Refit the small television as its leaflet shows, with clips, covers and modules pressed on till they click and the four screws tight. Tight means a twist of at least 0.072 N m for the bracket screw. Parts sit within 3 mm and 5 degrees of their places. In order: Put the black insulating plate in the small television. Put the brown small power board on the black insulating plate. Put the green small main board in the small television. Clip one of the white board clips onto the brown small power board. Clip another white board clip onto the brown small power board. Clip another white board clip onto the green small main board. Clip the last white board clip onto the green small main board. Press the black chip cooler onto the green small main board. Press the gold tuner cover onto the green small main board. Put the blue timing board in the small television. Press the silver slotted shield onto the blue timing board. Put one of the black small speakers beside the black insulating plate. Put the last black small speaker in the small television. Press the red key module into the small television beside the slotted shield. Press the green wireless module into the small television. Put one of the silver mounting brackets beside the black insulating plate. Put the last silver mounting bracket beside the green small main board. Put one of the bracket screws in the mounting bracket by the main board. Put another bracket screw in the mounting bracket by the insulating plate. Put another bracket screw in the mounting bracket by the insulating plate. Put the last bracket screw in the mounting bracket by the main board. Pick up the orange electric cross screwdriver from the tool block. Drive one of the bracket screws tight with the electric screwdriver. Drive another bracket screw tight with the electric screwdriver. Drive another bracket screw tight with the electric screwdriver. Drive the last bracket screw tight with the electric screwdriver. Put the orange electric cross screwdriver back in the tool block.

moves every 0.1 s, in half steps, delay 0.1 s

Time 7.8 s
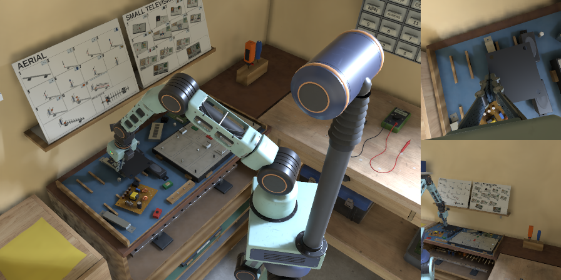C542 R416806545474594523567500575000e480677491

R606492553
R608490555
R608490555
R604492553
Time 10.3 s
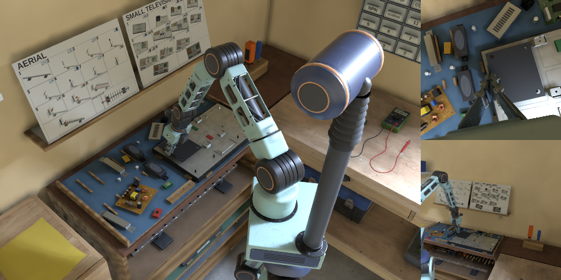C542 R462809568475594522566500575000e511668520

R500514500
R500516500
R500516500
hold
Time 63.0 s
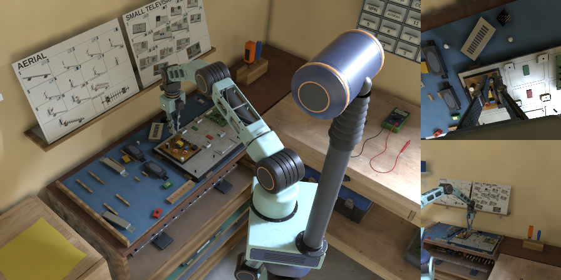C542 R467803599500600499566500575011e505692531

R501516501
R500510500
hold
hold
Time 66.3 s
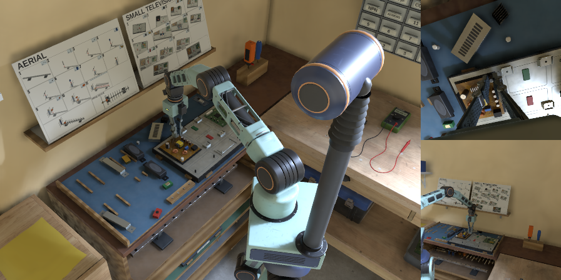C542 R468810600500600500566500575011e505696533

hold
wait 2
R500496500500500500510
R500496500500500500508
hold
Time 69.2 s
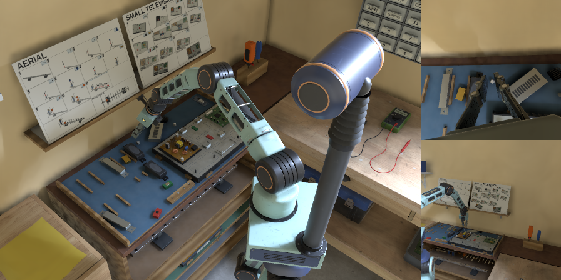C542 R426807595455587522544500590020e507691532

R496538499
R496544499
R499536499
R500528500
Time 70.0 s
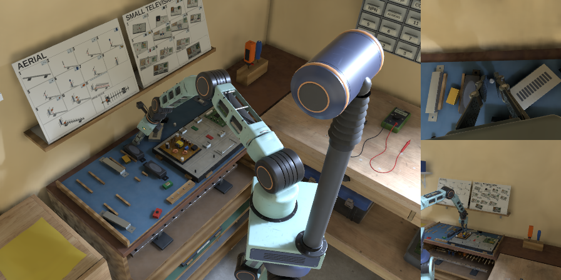C542 R426817595455587522544500590020e505699534

R500500500500500500480
hold
hold
hold
hold
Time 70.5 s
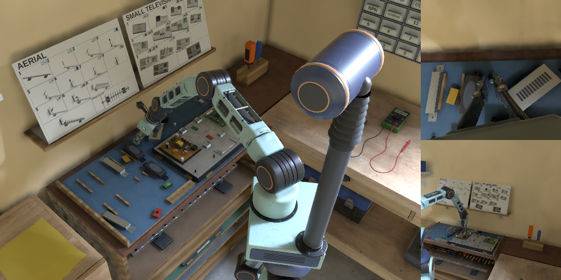C542 R426817595455587522544500590012e505699534

hold
hold
hold
R500480500
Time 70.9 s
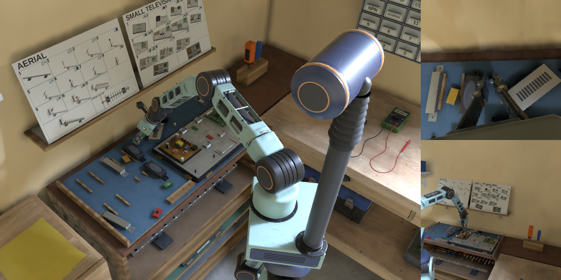C542 R426817595455587522544500590012e505699534

R504460501
R523446505
R547450511499504499500
R581466521497506500500
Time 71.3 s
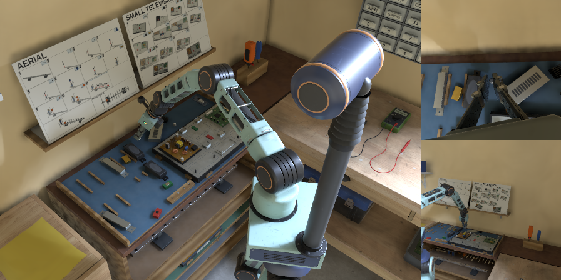C542 R429809596455587523545500589012e507692533

R607484529500508500500
R623494533500510500500
R624494531499510499500
R623496530499510499500
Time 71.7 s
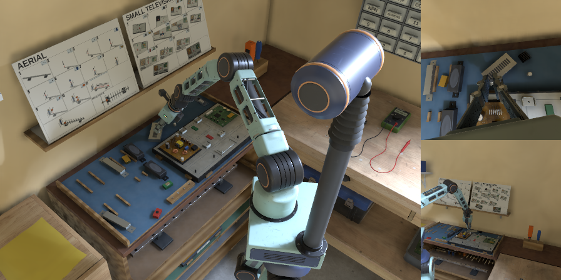C542 R452805601457587525551500586012e522683536

R623496533500510500500
R621496531500510500500
R623494533499510499500
R621494531499508499500
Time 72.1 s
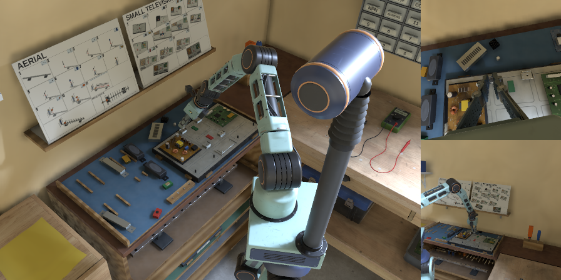C542 R478804608459587529557500582012e541679539

R623496530500508500500
R621494531500510500500
R616494532500510500500
R601498526500508500500
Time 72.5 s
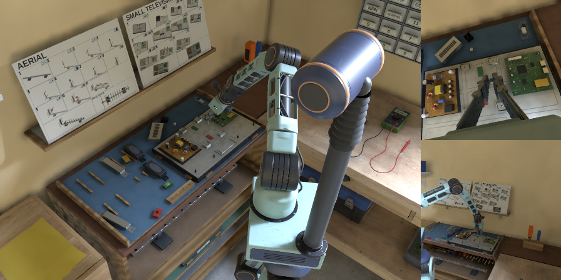C542 R505802615461587531563500578012e559678539

R578502519500506500500
R549508513
R524512506500504500500
R509512503
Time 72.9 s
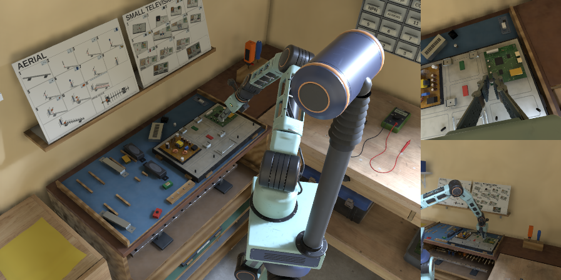C542 R520804619462587533566500575012e570681539

R503508500
hold
R500502500
hold
hold
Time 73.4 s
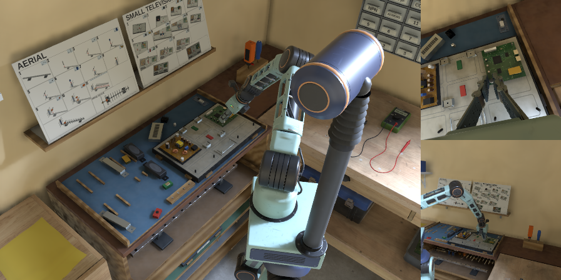C542 R520805619463587533566500575012e571681539

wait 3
R497504497500498500500
R494510495
R496514496
R496514499
R499514501
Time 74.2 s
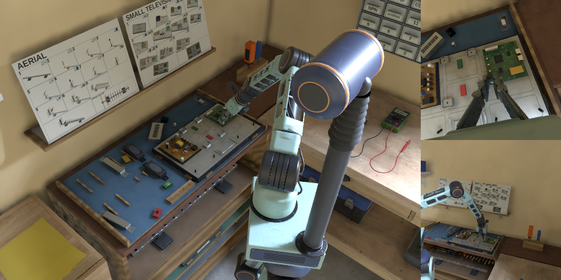C542 R519807618462587532566500575012e571682539

R500512500
R500508500
hold
hold
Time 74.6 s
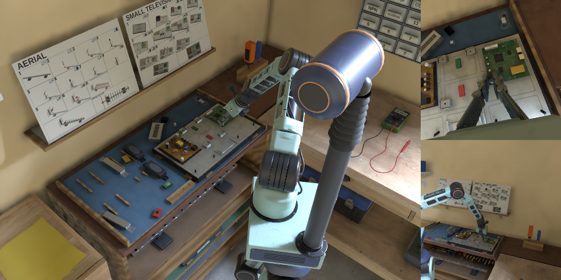C542 R519808618462587533566500575012e571684540

R499514501
R499522501499500499500
R497528503
R497532503
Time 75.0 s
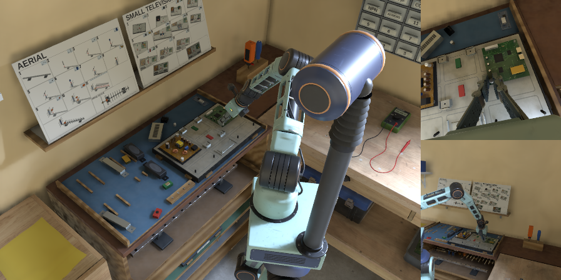C542 R519809618462587533566500575012e571684540

R497534503
hold
R496536504
hold
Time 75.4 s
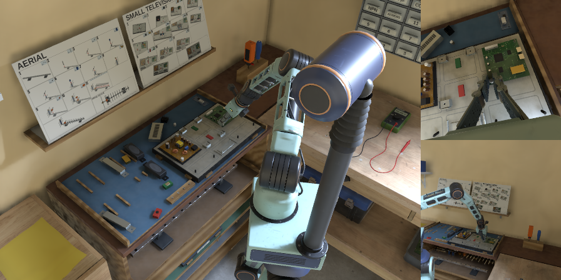C542 R519809618462586533566500575012e570685541

hold
R497524503
R499514501
R499506501
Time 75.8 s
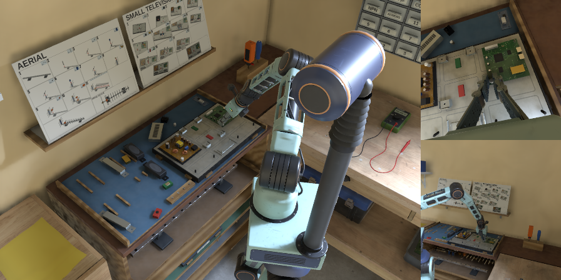C542 R519809618462587533566500575012e570684541

R499502501
R500498500500500500500
R500496500
hold
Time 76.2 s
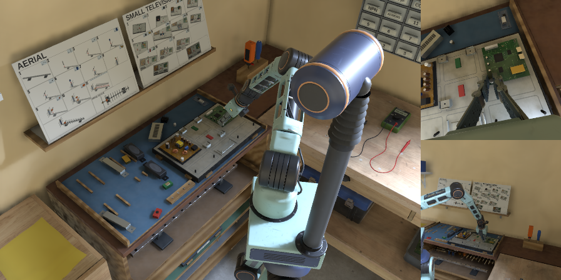C542 R519809618462587532566500575012e570684540

hold
hold
R500496500500500500510
R500496500500500500508
hold
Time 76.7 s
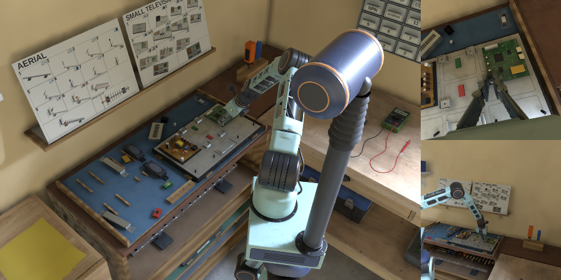C542 R519809618462587532566500575012e570684540

hold
hold
hold
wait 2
R500480500
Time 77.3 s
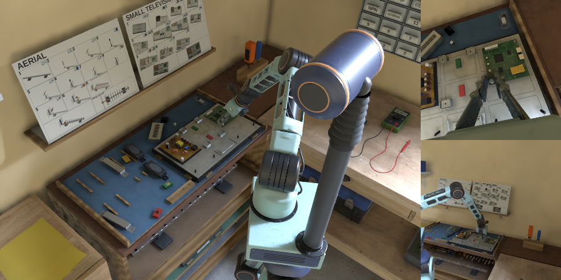C542 R519808618462587532566500575020e570683540

R500460500
R500454500
R499466499
R500480500
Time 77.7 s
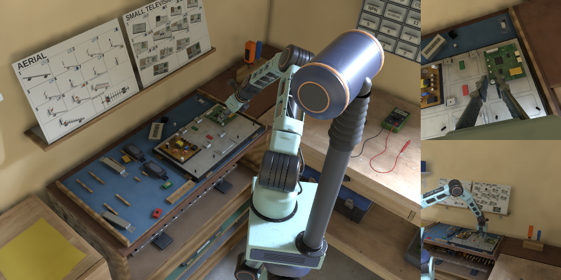C542 R519802618463587533566500575020e570679538

hold
hold
hold
B500499500
B498496500
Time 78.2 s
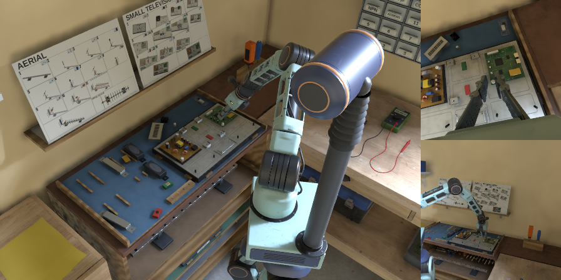C542 R519799618462587532566500575020e570677537

B496491500
B494486500
B492482500
B490478500
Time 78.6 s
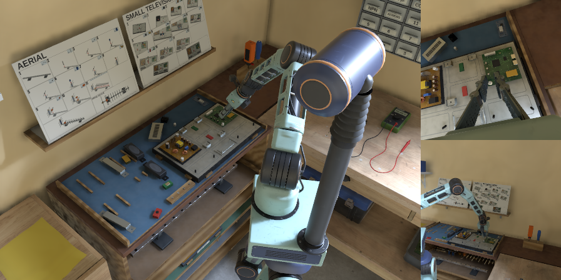C542 R521799621463587532566500575020e572677540

B488474499
B487471499
B486468500
B485466500
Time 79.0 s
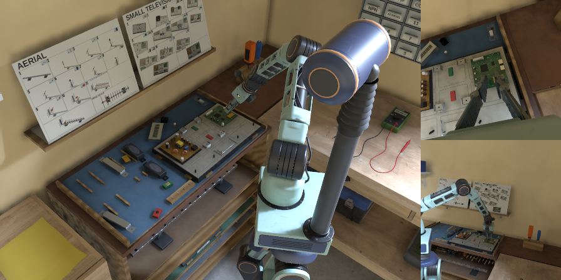C542 R529799633463587532566500575020e580677553

B484464500
B483463500
B483462500
B484463500
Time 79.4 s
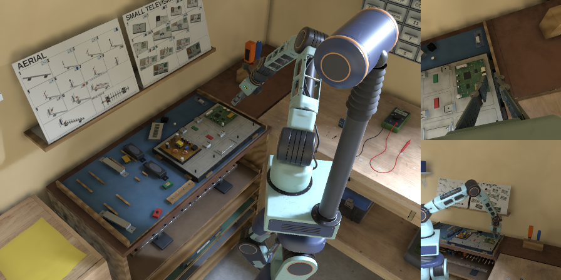C542 R537799646463587532566500575020e587677564

B484463499
B484464499
B485466500
B486470500
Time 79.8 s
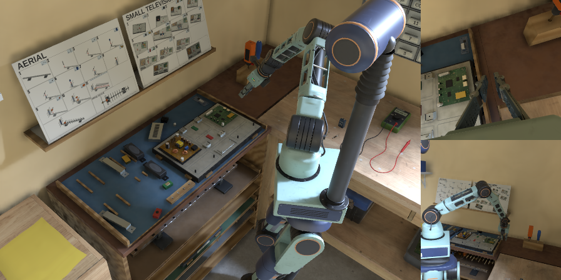C542 R546799661463587532566500575020e597677579

B488472500
B489475500
B491479500
B492483500
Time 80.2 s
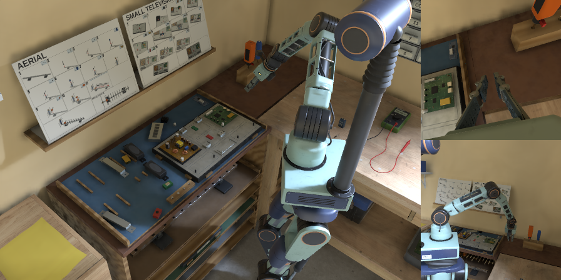C542 R553799672463587532566500575020e604677591

B494488500
B496492500
hold
hold
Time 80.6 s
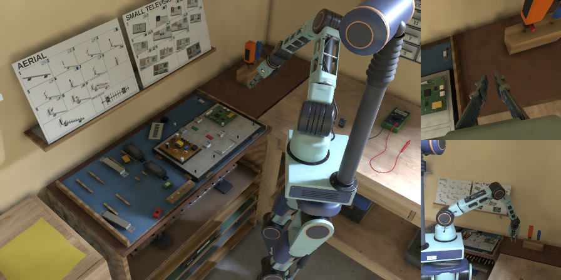C542 R557799678462587532566500575020e607677596

hold
R480502489500498500505
R458504477499496499500
R429506461498494496500
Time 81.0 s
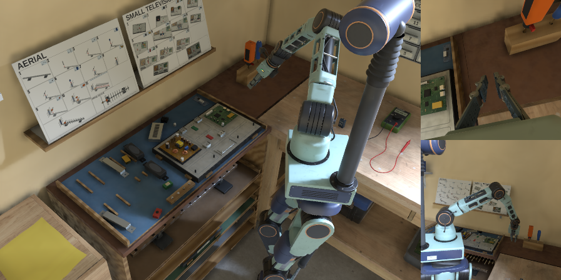C542 R556799677462587532566500576022e607677596

R409508451497494494500
R398508445497494494500
R396508444497492494500
R393508441497492494500
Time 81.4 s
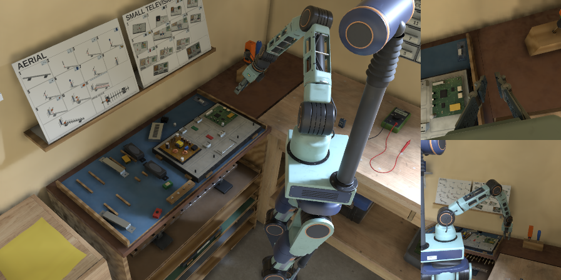C542 R538801667464589529562500578025e593673596

R395508443497492494500
R392510443497492494500
R392508443497492494500
R396506444497492497500
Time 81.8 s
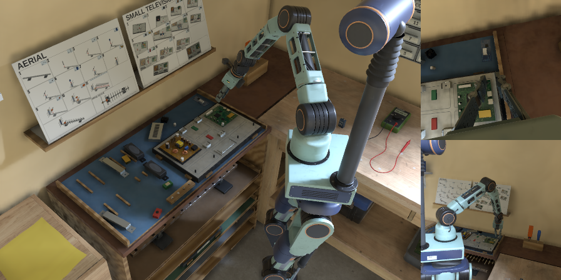C542 R515803655466591525557499582025e572671593

R396508444497490497500
R393510441496490496500
R395510443497492494500
R396508441498492496500
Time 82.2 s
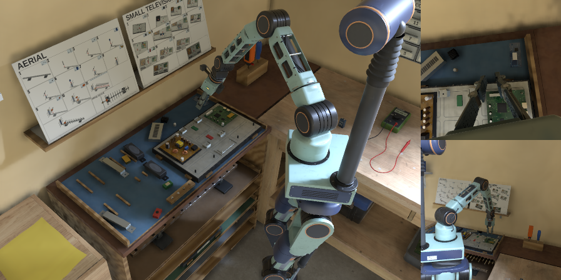C542 R492805643467592520551499586025e554673587

R401506445497492497500
R416506455497494497500
R435506464497494497500
R455504475
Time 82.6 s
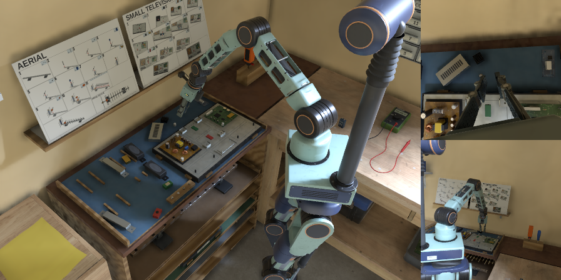C542 R471806631469594517547500588025e538677579

R473502485500498500500
R486500492
R493500496
hold
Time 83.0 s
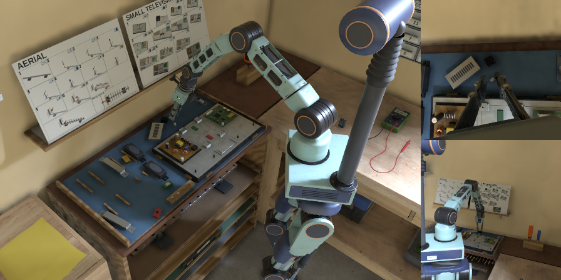C542 R464807627470594516545500589025e533679576

hold
hold
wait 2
R501518501
R503534500499498499500
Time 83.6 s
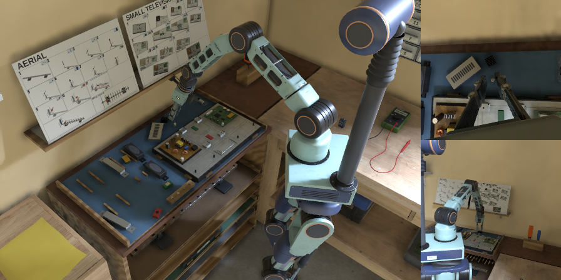C542 R464807627469594516545500589025e533679575

R503542500
R500536500
R501528499
R500518500
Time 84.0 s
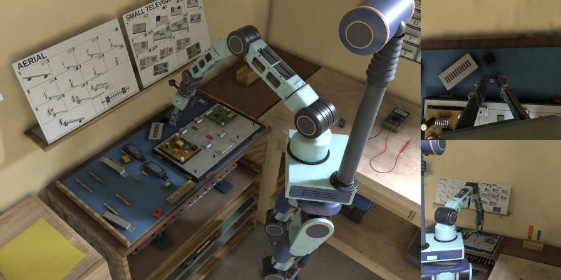C542 R464815627470594515544500590025e531684578

R500510500
hold
R500500500
R500500500500500500475
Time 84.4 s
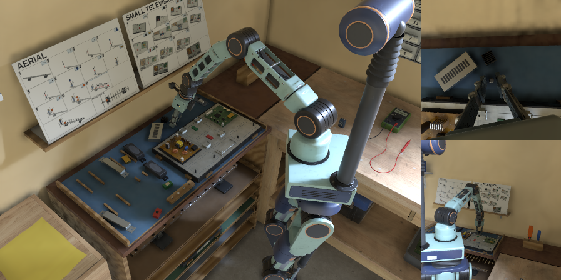C542 R464817627470594515544500590025e531686579

hold
hold
hold
hold
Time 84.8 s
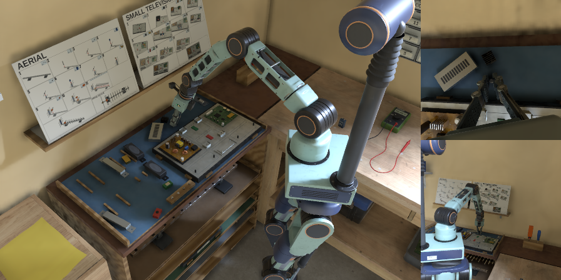C542 R464817627470594515544500590012e531686579

hold
hold
hold
R501480501
